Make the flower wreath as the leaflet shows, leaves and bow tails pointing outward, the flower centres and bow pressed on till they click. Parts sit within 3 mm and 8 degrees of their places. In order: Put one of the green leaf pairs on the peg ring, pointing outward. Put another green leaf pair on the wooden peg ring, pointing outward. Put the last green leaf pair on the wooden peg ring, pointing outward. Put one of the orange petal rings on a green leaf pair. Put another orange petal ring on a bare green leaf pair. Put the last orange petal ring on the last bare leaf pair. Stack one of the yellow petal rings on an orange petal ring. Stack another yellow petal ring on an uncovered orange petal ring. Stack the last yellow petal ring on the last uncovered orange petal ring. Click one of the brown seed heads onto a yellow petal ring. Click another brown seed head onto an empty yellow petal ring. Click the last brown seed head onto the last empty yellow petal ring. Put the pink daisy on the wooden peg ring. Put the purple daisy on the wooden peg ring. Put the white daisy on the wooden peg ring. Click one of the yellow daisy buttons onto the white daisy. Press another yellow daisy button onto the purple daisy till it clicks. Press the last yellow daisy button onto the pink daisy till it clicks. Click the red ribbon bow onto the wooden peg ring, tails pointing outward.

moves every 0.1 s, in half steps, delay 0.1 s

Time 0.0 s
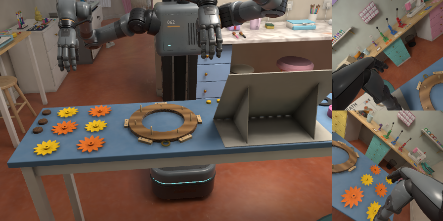C529 R406589520500600501507501400096t517487622i529606624m506607625r482607621e402591617 L532565473501600500493500600096t517513622i529394623m506393625r482393621e608539536

hold
R500494500 L500494500
R500480500e500482500 L500480500e500482500
R500464500e500464500 L500464500e500464500
R502454501e500456500 L502454501e500456500
R500456503e500458500 L502456501e500458500
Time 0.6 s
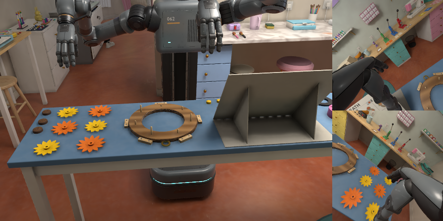C529 R406582520500600501507501400096t517487622i529606624m506607625r482607621e402585617 L532557473501600500493500600096t517513622i529394623m506393625r482393621e608533536

R500462500e502460501 L500462500e502460501
R500476500e502470504 L500478500e503472500
R500492500
hold
L500498500
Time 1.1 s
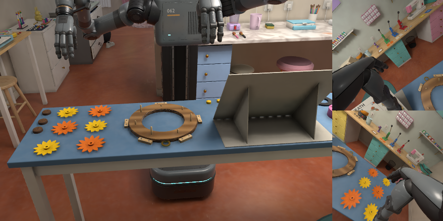C529 R406577520500600501507501400096t517487622i529606623m506607625r482607621e402579617 L532552473501600500493500600096t517513622i529394623m506393625r482393621e608527536

hold
hold
Rm500499500
Rm500488501r501494501
Rm500457489r503467498
Ri500499500m500442465r505439475
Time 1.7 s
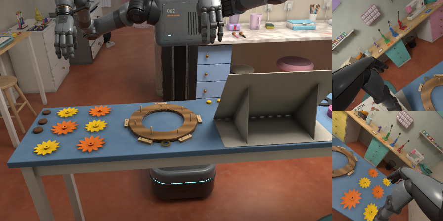C529 R406577520500600501507501400096t517487622i529606623m506598625r482602622e402579617 L532552473501600500493500600096t517513622i529394623m506393625r482393621e608527536

Rm500457456r504446454
Rm500481467r502472452
Rr500493471
Rm500498493
Rm500500495r500500496
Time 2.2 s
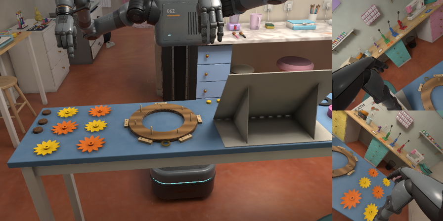C529 R406577520500600501507501400071t517487622i529605624m506543578r487540568e402579617 L532552473501600500493500600096t517513622i529394623m506393625r482393621e608527536

Rm500500497
Lm500512501r501507501
Lm500543489r503532498
Li500501500m500558465r505560475
Lm500543456r504555450
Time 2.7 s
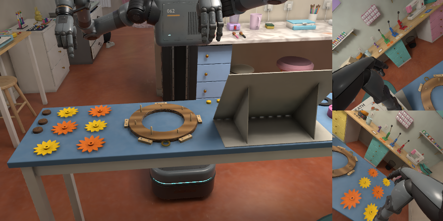C529 R406577520500600501507501400071t517487622i529605624m506544575r487540567e402579617 L532552473501600500493500600087t517513622i529394624m506425619r484417621e608527536

Lm500519467r502530454
hold
Lm500502493r500501493
Lr500499495
Lm500500497r500499496
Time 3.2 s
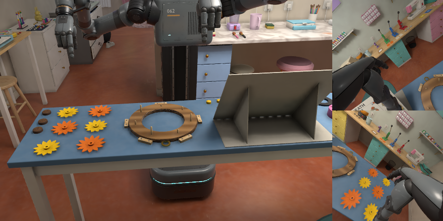C529 R406577520500600501507501400071t517487622i529605624m506544575r487540567e402579617 L532552473501600500493500600071t517513622i529395624m506456577r487461570e608527536

L499502502500500503500
L495504504503500510500
L491506508504500515500e512506504
L486506512507502520500e515506506
L481506518510502527500e520512507
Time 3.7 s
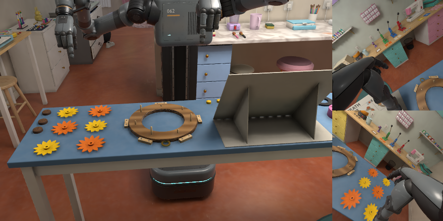C529 R406577520500600501507501400071t517487622i529605624m506544575r487540567e402579617 L530553475492600503493497600071t517513622i529395624m506456575r487460567e609528537

L479504522511500536500e526518509
L476500525516498542500e529518512
L476496529520496547500e532522514
L472486534522492554500e537526518
L474476535526490559500e539526522
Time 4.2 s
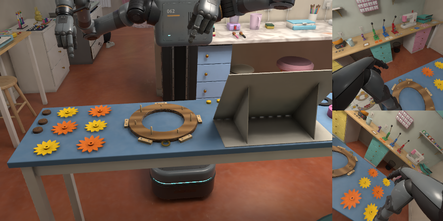C529 R406577520500600501507501400071t517487622i529605624m506544575r487540567e402579617 L522553482456588515496481598071t517513622i529395624m506456575r487460567e616532540

L478464536531488566500e545532526
L486452535536484572500e546530532
L496440529542480574500e547526537
L507430520548476576500e546532539
L521420508553472579500e547530545
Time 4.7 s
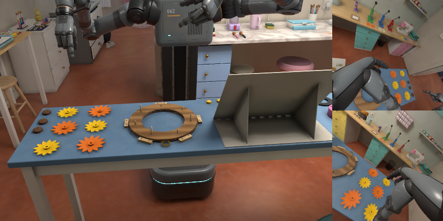C529 R406577520500600501507501400071t517487622i529605624m506544575r487540567e402579617 L516536492407528524505445583071t517513622i529395624m506456575r487460567e630541549

L538418496561468583500e546522552
L556420482567466585500e544520555
L567426470572466584500e537522550
L569436464582470584500e528516543
L558448463592480584500e517514528
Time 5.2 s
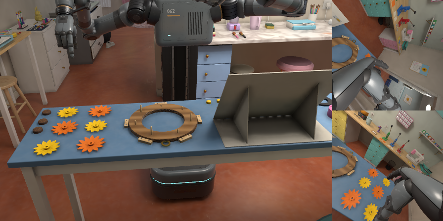C529 R406577520500600501507501400071t517487622i529605624m506544575r487540567e402579617 L529514486411455489535419548071t517513622i529395624m506456575r487460567e639545561

L538456466602494584500
L516466472608508583500
L498474479613520582500
L488482483617528580500
L484490485618530576500
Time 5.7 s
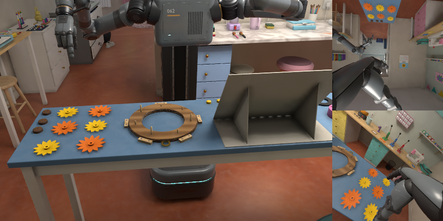C529 R406577520500600501507501400071t517487622i529605624m506544575r487540567e402579617 L537504476453446430587460473071t517513622i529395624m506456575r487460567e640549562

L489496482618528573500
L507504468614514568500
L530514453607492555500
L553526449591474538500e505496506
L567534457576466525500e507502510
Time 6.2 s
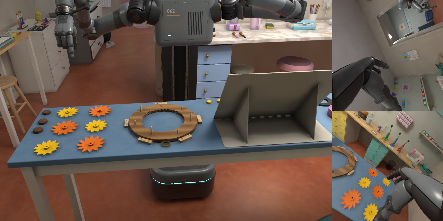C529 R406577520500600501507501400071t517487622i529605624m506544575r487540567e402579617 L542508465465517408579559482071t517513622i529395623m506456575r487460567e638550558

L567544470568466516500e509500512
L569550481566466512500e508494513
L569558494564466511500e511496516
L568562506563466509500e511492518
L565564516560466510500e510494517
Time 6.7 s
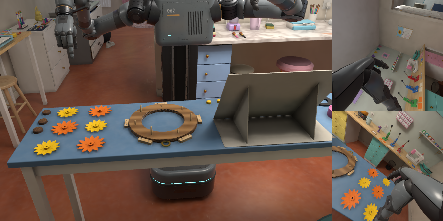C529 R406577520500600501507501400071t517487622i529605624m506544575r487540567e402579617 L561525462486568428565561545071t517513622i529395623m506456575r487460567e641549562

L565562523556466509500e510500517
L560560530552468507500e508498516
L556556535549470504500e508496516
L551550538546470502500e506494512
L545544541542472501500e504492511
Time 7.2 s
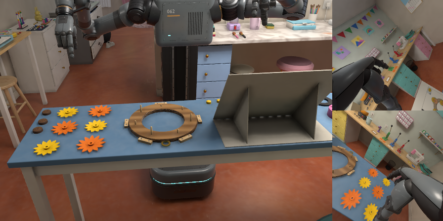C529 R406577520500600501507501400071t517487622i529605624m506544575r487540567e402579617 L577542472496594466542532585071t517513622i529395623m506456575r487460567e643548567

L540536540536476502500e504496511
L534530538532480501500e504496511
L528524533526482499500e502496507
L524518528521486498500e500498503
L519514524518488499500
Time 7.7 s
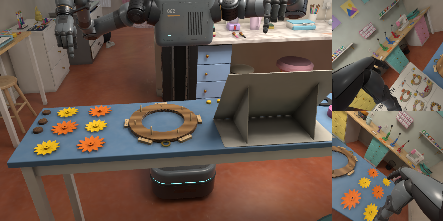C529 R406577520500600501507501400071t517487622i529605624m506544575r487540567e402579617 L586551483499600493524507597071t517513622i529395623m506456575r487460567e645548571

L514510518514492498500
L509506512508494499500
hold
L502500501
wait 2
B500500502
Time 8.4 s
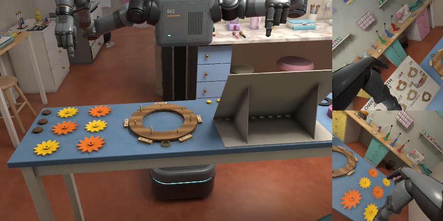C529 R406577520500600501507501400071t517487622i529605624m506544575r487540567e402579617 L588552486500600500519500598071t517513622i529395623m506456575r487460567e645547572

B500500507
B500500517
B500500527
L503500502 B500500536
R504498498 B500500544
